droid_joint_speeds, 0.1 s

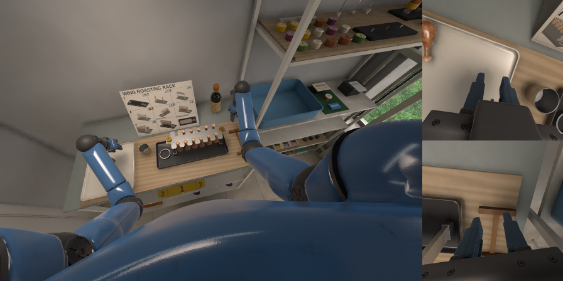R joints 9 31 79 0 -110 155, 602 -298 133, 0 0 -100, 27 -96 0, 36. L joints 25 16 95 7 -90 -15, 569 414 115, 38 5 -92, 16 -99 1, 28. Torso joints 765. Base. Head -14 60. Camera 95 -16 824, 48 -12 -87, -24 -97 0

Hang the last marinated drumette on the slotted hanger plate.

[0.00, 0.00, 0.00, 0.00, 0.00, 0.00, 0.62, 0.52, 0.43, -0.88, 0.13, 0.32, -0.44, 0.70, 0.000, 0.000, 0.000, 0.00, 0.00, 0.00]
